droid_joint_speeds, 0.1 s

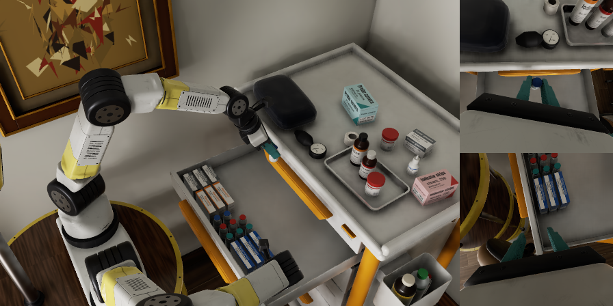R joints -87 -41 -104 124 -31 54 92, 411 -292 937, 0 42 -91, 100 0 0, 55. L joints -62 28 -56 106 29 31 157, 652 -4 1087, 49 -13 -86, -25 -97 0, 24. Camera 37 -841 2157, 33 61 -72, 87 -50 -2

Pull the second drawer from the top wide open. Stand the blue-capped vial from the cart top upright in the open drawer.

[0.16, 0.08, 0.22, -0.39, 0.21, 0.47, -0.23, 0.50, 0.55, 0.19, 0.63, 0.27, 0.46, -0.58, -0.48, 0.83]
